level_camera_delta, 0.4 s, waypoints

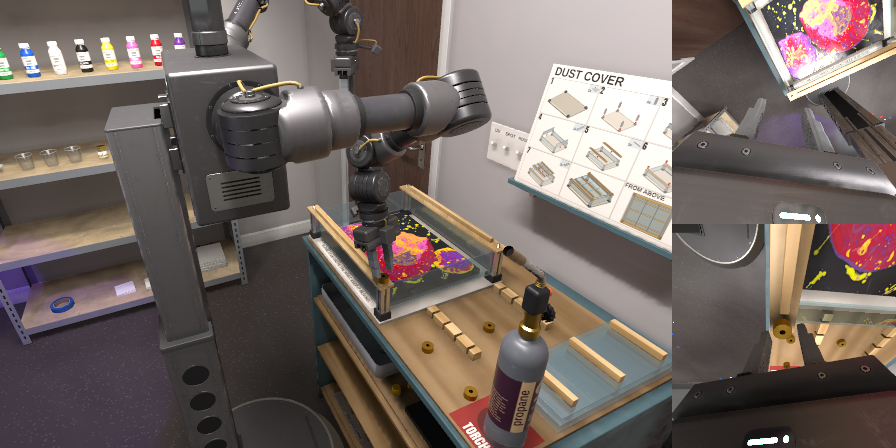R 93 595 853, 15 98 -16, 74 0 68, 36. L 26 284 1300, 0 100 0, -27 0 -96, 50. Base. Camera 1588, -2 48 88, 100 3 0

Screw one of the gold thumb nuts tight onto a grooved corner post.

R501501495511451516500 L501500499 B500500500
